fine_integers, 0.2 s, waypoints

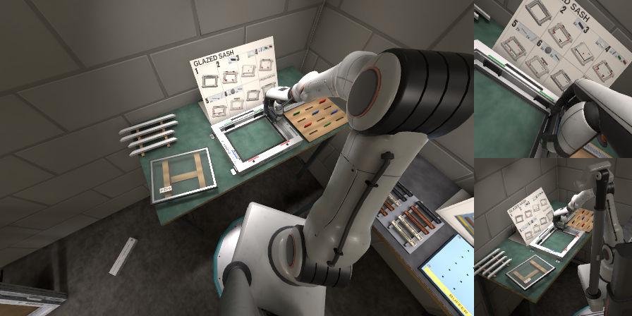R 637 209 41, 1 1 -100, 68 73 2, 31, tips 21 30 177, 21 102 178, 9 64 89, -15 61 80, -31 60 72. Base. Camera 4 178 698, 46 15 -87, 32 -95 0
63744,20890,4123,11435,29193,228,3115,2085,3036,17667,2136,10183,17833,886,6378,8878,-1471,6056,7965,-3112,5964,7218,0,0,0

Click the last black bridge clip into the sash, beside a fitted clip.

63760,20904,4117,11430,29192,227,3370,2083,2897,17671,2065,10311,17841,884,6380,8869,-1421,6056,7998,-3040,5958,7213,11,7,1
